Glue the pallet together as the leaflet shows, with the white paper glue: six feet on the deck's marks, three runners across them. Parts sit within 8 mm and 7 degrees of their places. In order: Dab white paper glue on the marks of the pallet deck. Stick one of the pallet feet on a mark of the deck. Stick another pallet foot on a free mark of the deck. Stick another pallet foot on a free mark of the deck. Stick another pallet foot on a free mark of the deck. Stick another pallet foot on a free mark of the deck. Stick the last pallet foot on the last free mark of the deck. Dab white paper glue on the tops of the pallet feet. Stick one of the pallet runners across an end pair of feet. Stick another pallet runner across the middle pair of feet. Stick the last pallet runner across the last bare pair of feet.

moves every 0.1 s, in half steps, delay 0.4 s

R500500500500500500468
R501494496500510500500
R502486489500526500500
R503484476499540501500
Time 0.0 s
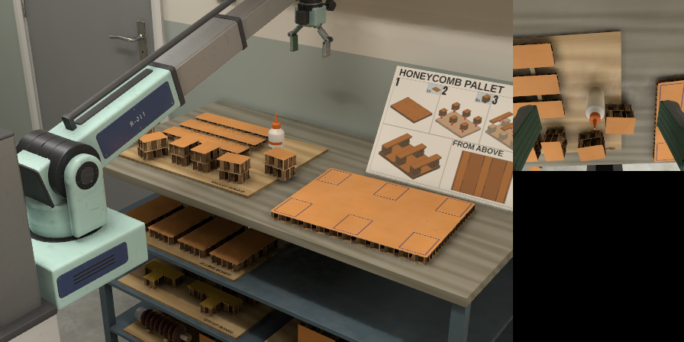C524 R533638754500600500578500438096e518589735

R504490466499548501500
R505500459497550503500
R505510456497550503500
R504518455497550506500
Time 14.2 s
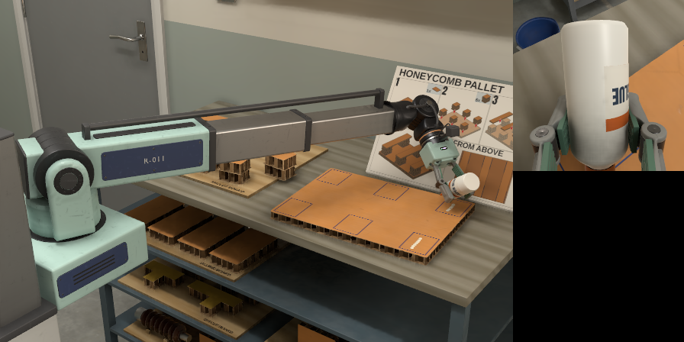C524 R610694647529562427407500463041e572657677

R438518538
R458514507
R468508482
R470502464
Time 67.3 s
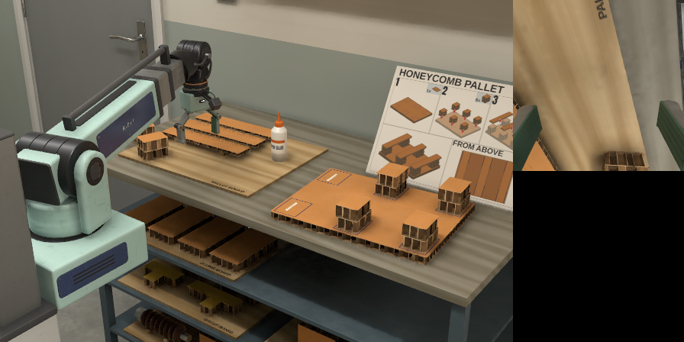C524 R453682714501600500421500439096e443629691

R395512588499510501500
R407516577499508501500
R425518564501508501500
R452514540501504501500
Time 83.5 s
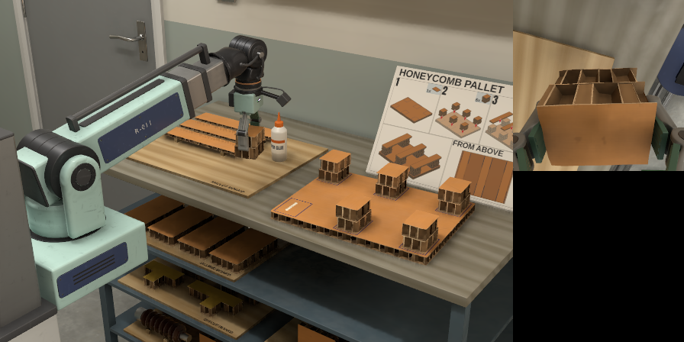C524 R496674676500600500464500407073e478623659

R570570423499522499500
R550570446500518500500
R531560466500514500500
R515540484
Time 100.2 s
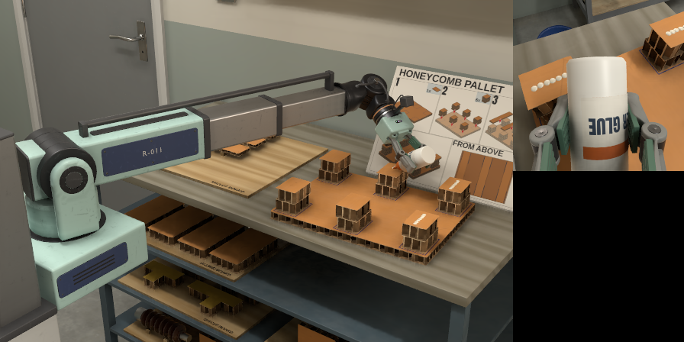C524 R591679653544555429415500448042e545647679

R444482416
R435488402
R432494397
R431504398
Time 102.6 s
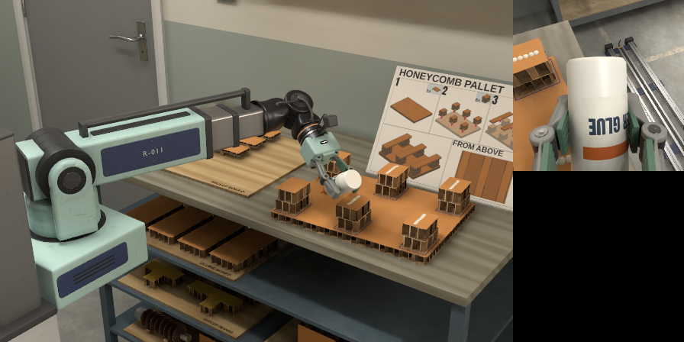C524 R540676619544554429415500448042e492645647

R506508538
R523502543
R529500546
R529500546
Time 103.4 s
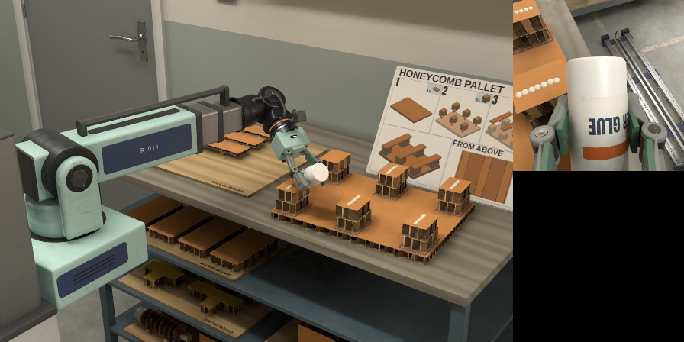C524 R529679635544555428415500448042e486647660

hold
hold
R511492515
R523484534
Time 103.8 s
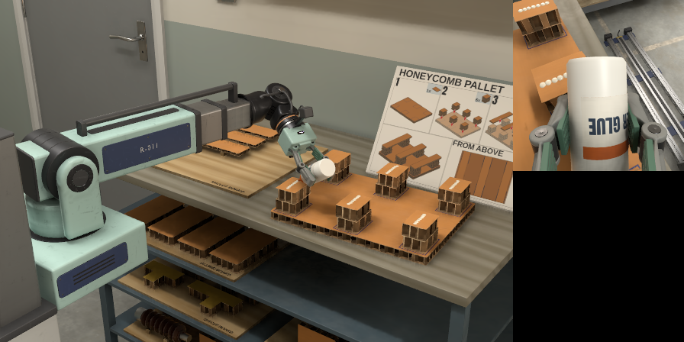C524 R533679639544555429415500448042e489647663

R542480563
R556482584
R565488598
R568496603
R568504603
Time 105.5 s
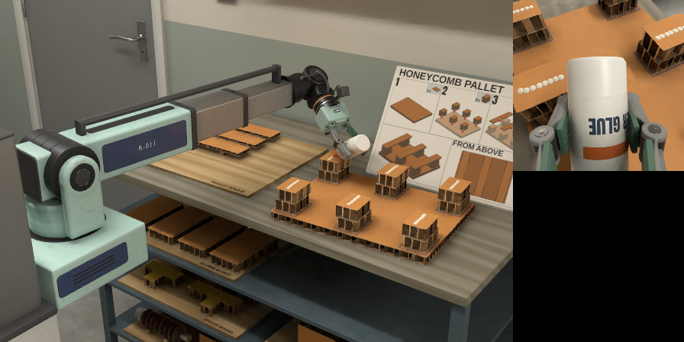C524 R558679677544555429415500448042e516647701

R481432518535504521500
R471438528541506524500
R463442537542506525500
R455452543543506524500
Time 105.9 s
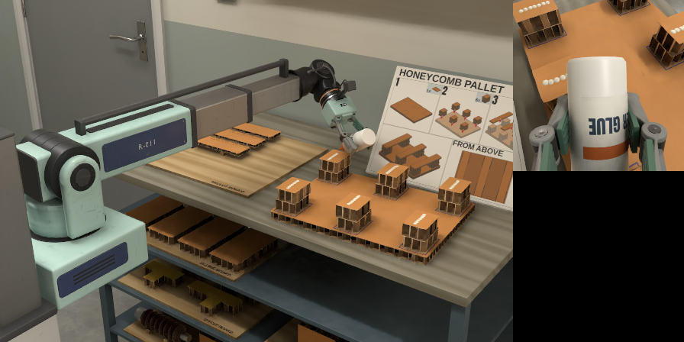C524 R561675682541559431414500449042e520639704

R451460547543506524500
R447468552543506524500
R446474553543506524500
R443482556543506524500
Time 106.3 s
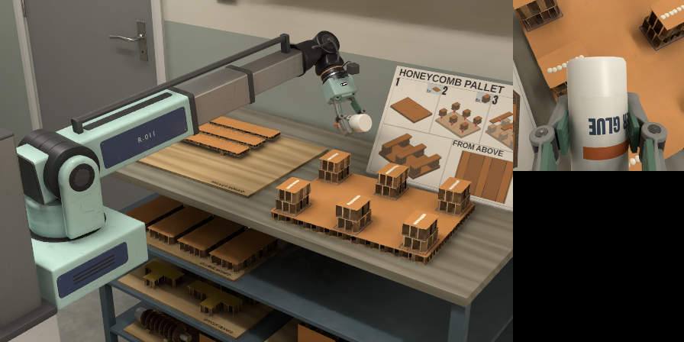C524 R556665687531578445413500451042e521622701

R443488556543506524500
R443494559543506524500
R443498559545506522500
R442504558545506522500
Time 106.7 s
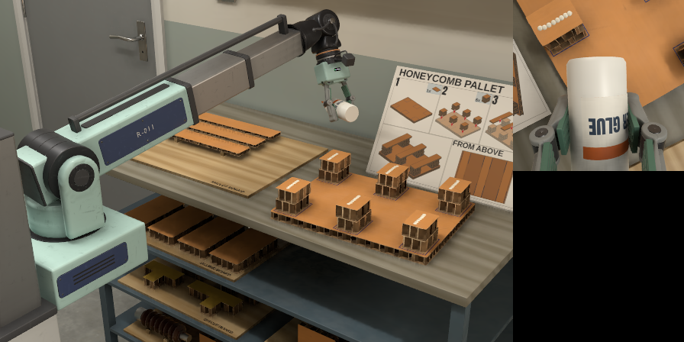C524 R548660695519592465411500454042e519611698

R443508556545506522500
R443512556546506521500
R446516556545506519500
R444522555545506519500
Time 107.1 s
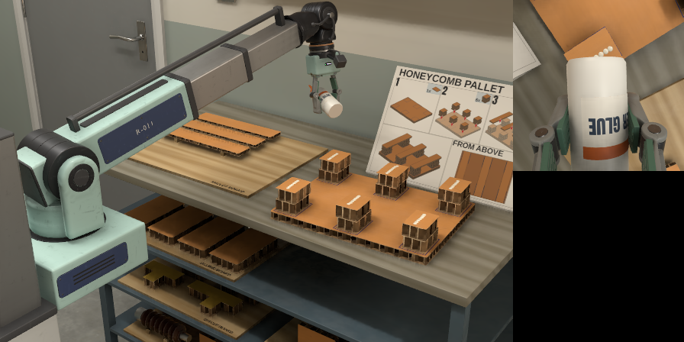C524 R539659705506599488410500457042e517608694

R447528555545506519500
R448534553546506521500
R451538550548506519500
R452542549548506519500
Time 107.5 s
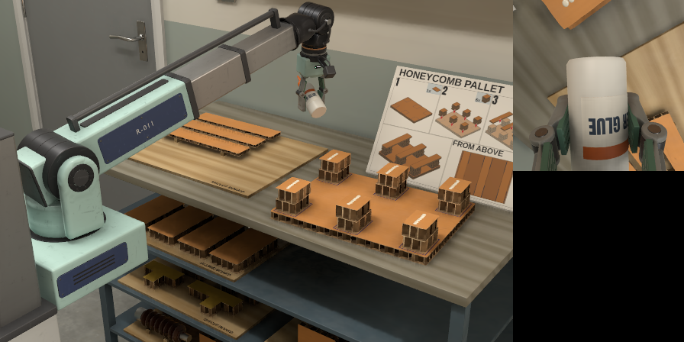C524 R531660713496599510409500460042e515609691

R455546546546506518500
R459552541546508518500
R463556537546508518500
R467562533547508516500
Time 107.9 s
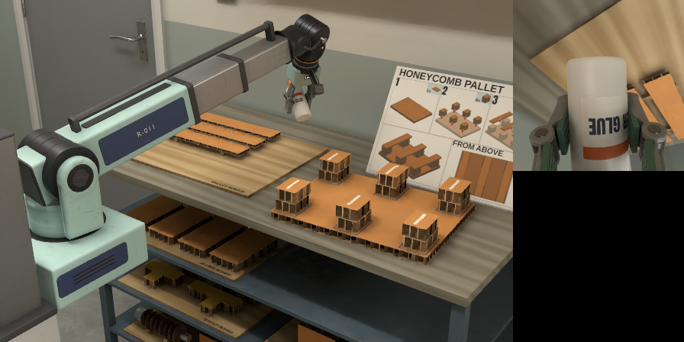C524 R521666722485592537407500463042e511620684

R473564529547506516500
R478568524547506516500
R484572518547506516500
R488574513546508515500
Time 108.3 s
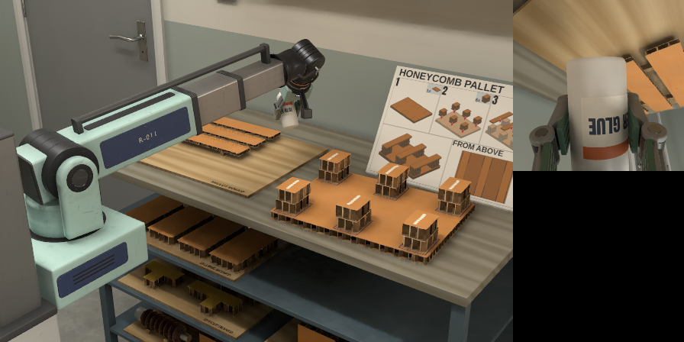C524 R515674729478577560406500466042e508634678

R492574509544508514500
R496568504533506509500
R499558501520502505500
R500538500
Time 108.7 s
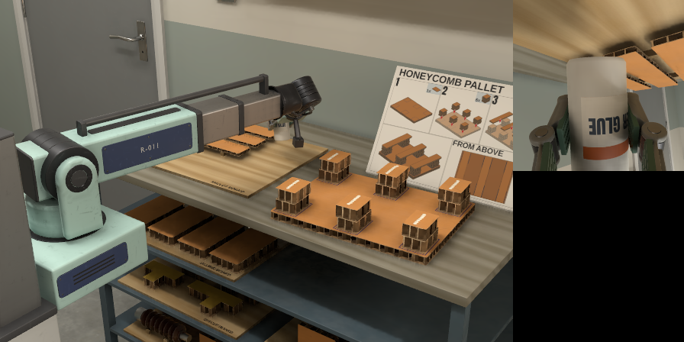C524 R511685734474556578405500469042e506654672

hold
hold
R499502499
hold
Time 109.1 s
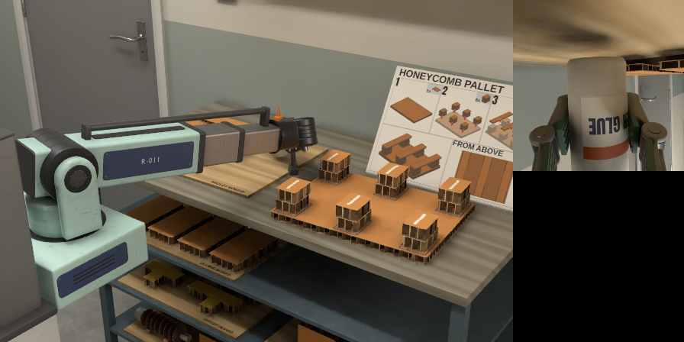C524 R510696734474540588404500472042e506669669

hold
R500500500500500500522
hold
R500500500
hold
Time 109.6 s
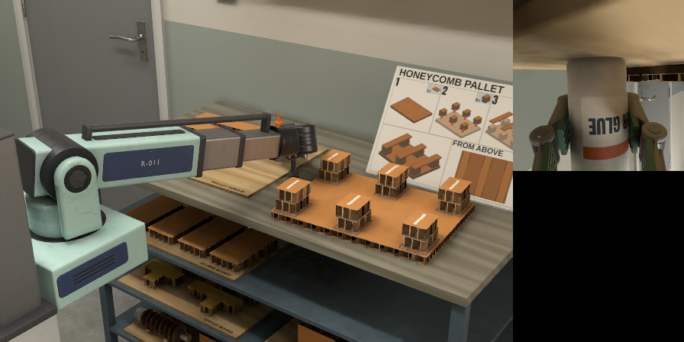C524 R510697734474540588404500471042e506670669

hold
hold
R502490491
R508470477
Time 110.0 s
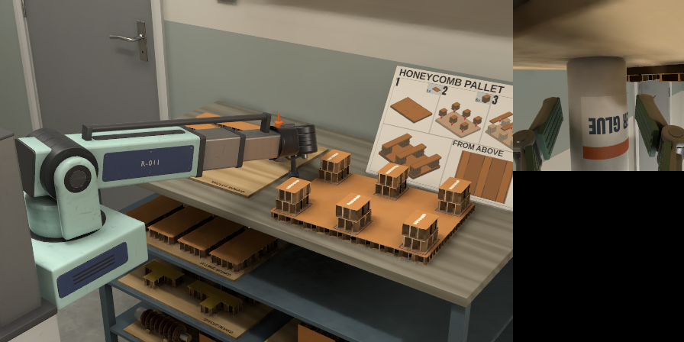C524 R510697734474540588404500471064e506670669

R512442457496498499500
R516414441489494498500
R513392436479488494500
R502376439470482489500
R481372455464478486500
R457378476461478483500
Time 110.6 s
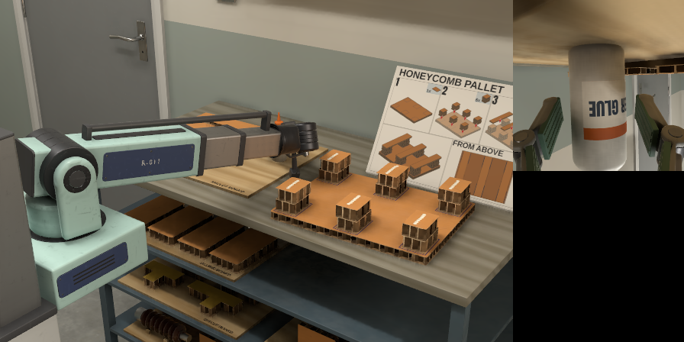C524 R511692730474541587404500471064e507663665

R429396506460476482500
R407422534459476479500
R391452557459476479500
R383482574461476478500
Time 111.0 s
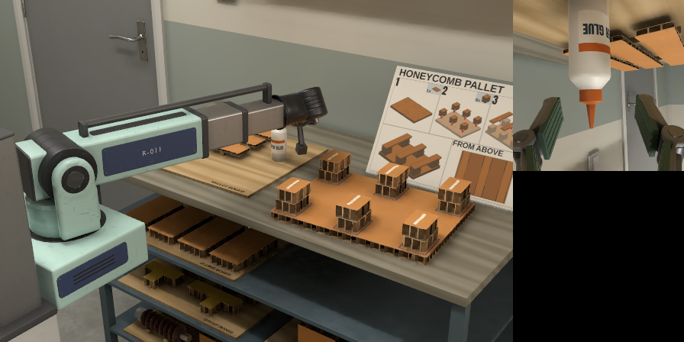C524 R511672721469556577408500462064e508638664

R382506581462474476500
R385526587464474475500
R389542585464474475500
R395554585465476473500
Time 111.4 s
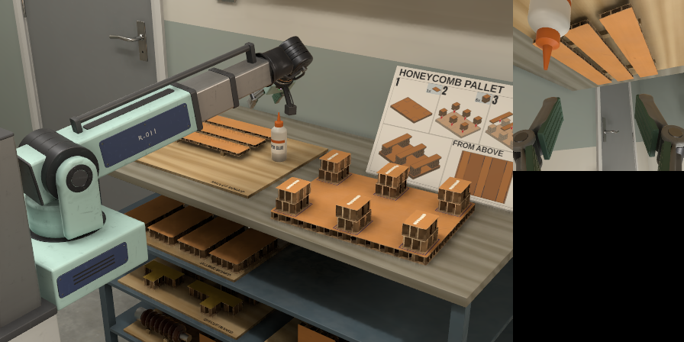C524 R496660726467575557413500450064e495621680

R400568582465476470500
R406580579466476469500
R414592573469474469500
R426604565470476467500
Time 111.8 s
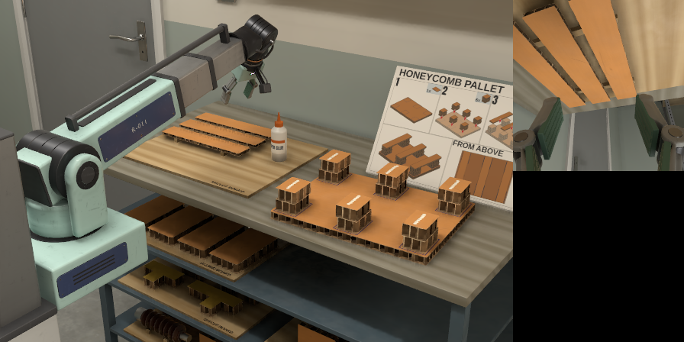C524 R478664740472589535422500438064e478619703

R443606551473476470500
R463602534476480473500
R480580519484484479500
R492548509
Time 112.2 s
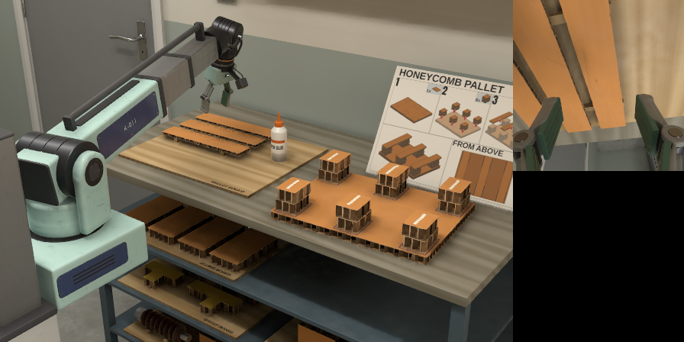C524 R463678753485598515431500428064e459627724

R496522502497496494500
hold
hold
hold
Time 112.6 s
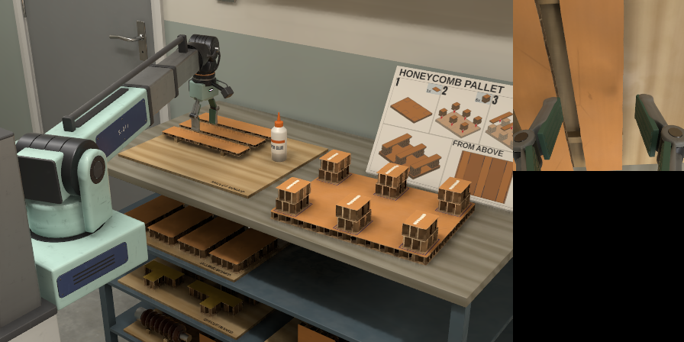C524 R457693759498600501439500421064e449638735

R501514501
R501530501
R501540501
R500542500
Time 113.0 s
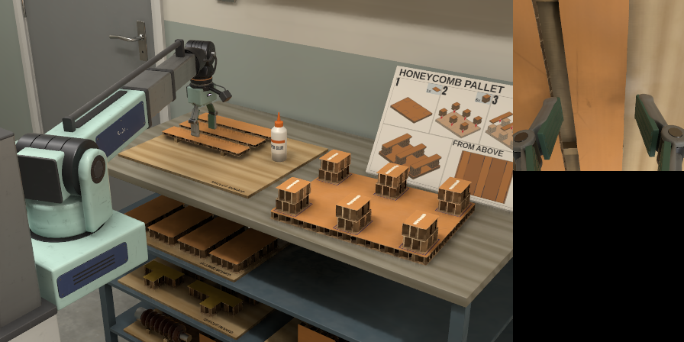C524 R457695759500600500440500420064e449639735

R500534500
R500526500
R500518500
hold
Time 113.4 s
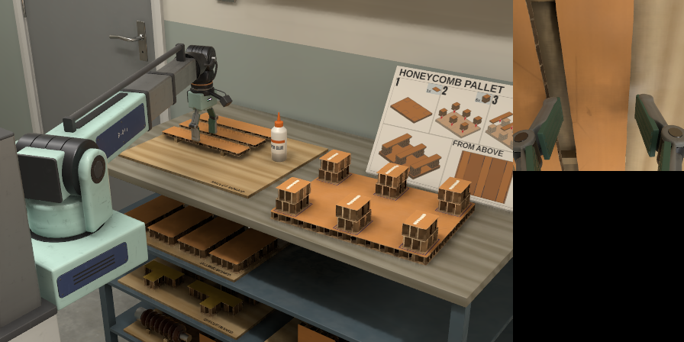C524 R457699759500600500440500420064e449642735

hold
hold
hold
R500500500500500500488
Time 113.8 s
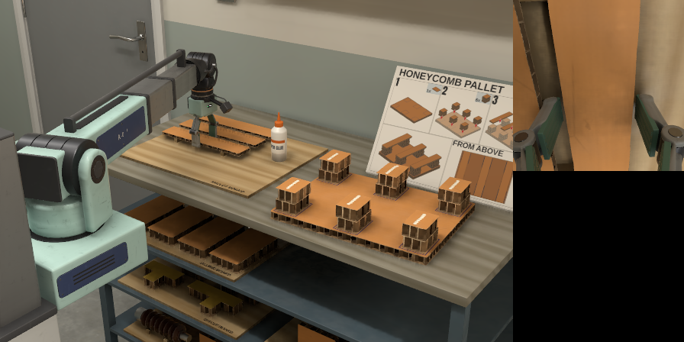C524 R457704759500600500440500420064e449646735

hold
hold
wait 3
R500486500500500500497
R500462500
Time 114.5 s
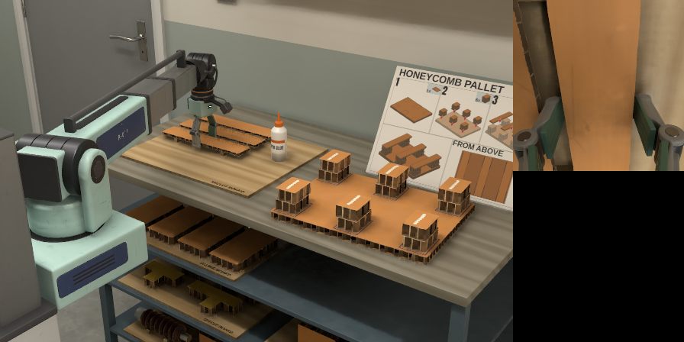C524 R457704759500600500440500420054e449646735

R500430500
R500400500
R508380494500496500500
R519370482500486500500
R538376464499476499500
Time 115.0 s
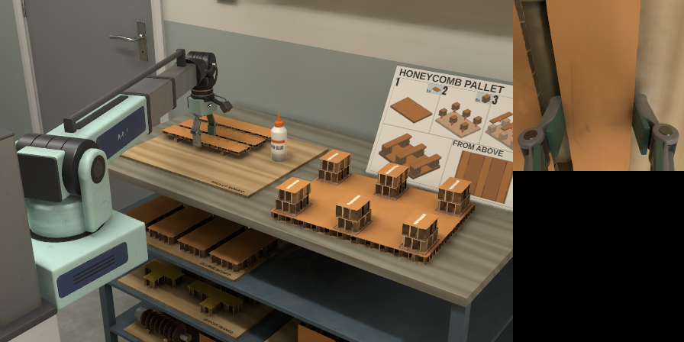C524 R457700759500600500440500420054e449642735

R557390447499470499500
R575410430500468500500
R590426420500468500500
R597442412500468500500
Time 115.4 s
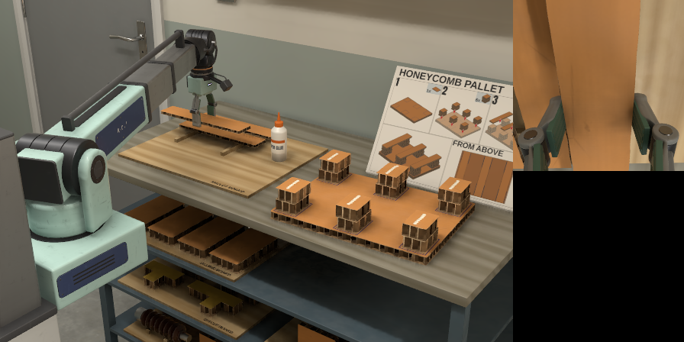C524 R458682758500600501443500418054e451625733

R601452408499468499500
R604462405499468499500
R605468404499468499500
R605474404500468500500
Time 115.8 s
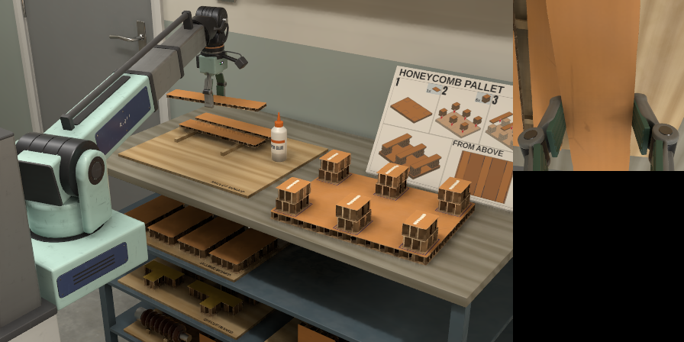C524 R470667747500600501458501409054e462614722

R606478405500468500500
R608482403500468500500
R608486403499468499500
R606490402499468499500
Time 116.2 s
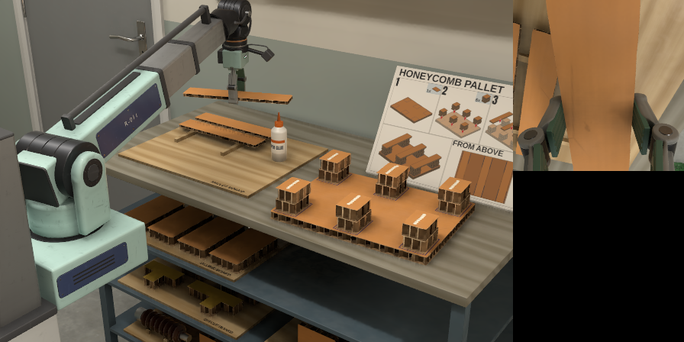C524 R487660731500600500475500403054e476609708

R606492402499468499500
R606494402499468499500
R609496402499468499500
R609500402499470499500
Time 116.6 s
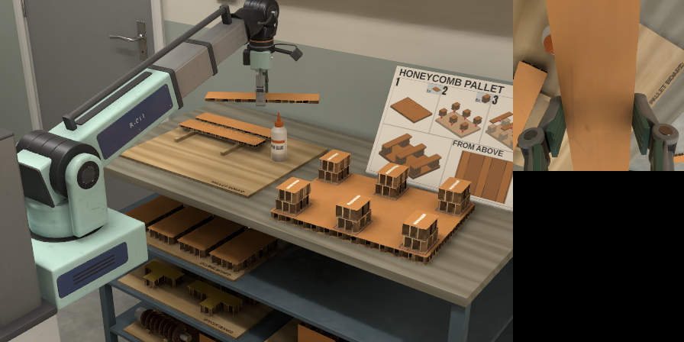C524 R504657716500600501493501400054e491607695

R609502402499470499500
R606504402500468500500
R606506402500468500500
R606508402500468500500
